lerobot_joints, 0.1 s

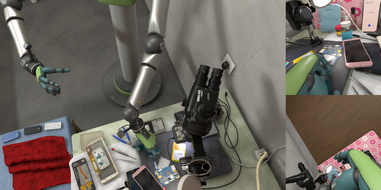R joints 46 52 -65 89 18 35 114, 577 -123 293, -5 100 -4, 91 6 42, 96, tips 15 -12 123, 21 106 124, 4 106 125, -13 107 122, -28 104 102. L joints 51 2 -29 30 -24 -55 109, 781 252 25, 43 -6 -90, -36 -93 -11, 32, tips 15 -14 108, 16 -79 109, 6 -44 74, -10 -40 66, -21 -39 60. Camera 971 298 1095, -42 -9 -90, -16 99 -2
{"right_j1.pos": 45.7, "right_j2.pos": 51.8, "right_j3.pos": -65.2, "right_j4.pos": 88.9, "right_j5.pos": 18.5, "right_j6.pos": 34.7, "right_j7.pos": 114.3, "right_grip.pos": 100, "right_thumb_x.pos": 14.9, "right_thumb_y.pos": -12.0, "right_thumb_z.pos": 123.1, "right_index_x.pos": 21.1, "right_index_y.pos": 105.6, "right_index_z.pos": 124.2, "right_middle_x.pos": 3.9, "right_middle_y.pos": 106.3, "right_middle_z.pos": 125.3, "right_ring_x.pos": -12.6, "right_ring_y.pos": 106.7, "right_ring_z.pos": 121.6, "right_little_x.pos": -28.1, "right_little_y.pos": 104.3, "right_little_z.pos": 102.2, "left_j1.pos": 51.3, "left_j2.pos": 2.4, "left_j3.pos": -28.9, "left_j4.pos": 29.7, "left_j5.pos": -24.2, "left_j6.pos": -55.5, "left_j7.pos": 108.8, "left_grip.pos": 34, "left_thumb_x.pos": 15.5, "left_thumb_y.pos": -14.1, "left_thumb_z.pos": 108.0, "left_index_x.pos": 15.6, "left_index_y.pos": -79.3, "left_index_z.pos": 109.0, "left_middle_x.pos": 6.2, "left_middle_y.pos": -43.5, "left_middle_z.pos": 74.4, "left_ring_x.pos": -9.9, "left_ring_y.pos": -40.1, "left_ring_z.pos": 66.5, "left_little_x.pos": -21.2, "left_little_y.pos": -38.6, "left_little_z.pos": 59.9}

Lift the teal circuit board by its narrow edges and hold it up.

{"right_j1.pos": 45.7, "right_j2.pos": 51.8, "right_j3.pos": -65.2, "right_j4.pos": 88.9, "right_j5.pos": 18.5, "right_j6.pos": 34.7, "right_j7.pos": 114.3, "right_grip.pos": 100, "right_thumb_x.pos": 14.9, "right_thumb_y.pos": -12.0, "right_thumb_z.pos": 123.1, "right_index_x.pos": 21.1, "right_index_y.pos": 105.6, "right_index_z.pos": 124.3, "right_middle_x.pos": 3.9, "right_middle_y.pos": 106.3, "right_middle_z.pos": 125.3, "right_ring_x.pos": -12.6, "right_ring_y.pos": 106.7, "right_ring_z.pos": 121.6, "right_little_x.pos": -28.1, "right_little_y.pos": 104.3, "right_little_z.pos": 102.2, "left_j1.pos": 52.0, "left_j2.pos": 2.0, "left_j3.pos": -29.1, "left_j4.pos": 27.5, "left_j5.pos": -24.6, "left_j6.pos": -54.2, "left_j7.pos": 109.7, "left_grip.pos": 33, "left_thumb_x.pos": 15.5, "left_thumb_y.pos": -13.9, "left_thumb_z.pos": 108.0, "left_index_x.pos": 15.0, "left_index_y.pos": -79.4, "left_index_z.pos": 109.3, "left_middle_x.pos": 6.2, "left_middle_y.pos": -43.5, "left_middle_z.pos": 73.8, "left_ring_x.pos": -9.9, "left_ring_y.pos": -40.3, "left_ring_z.pos": 67.0, "left_little_x.pos": -21.0, "left_little_y.pos": -38.5, "left_little_z.pos": 59.8}
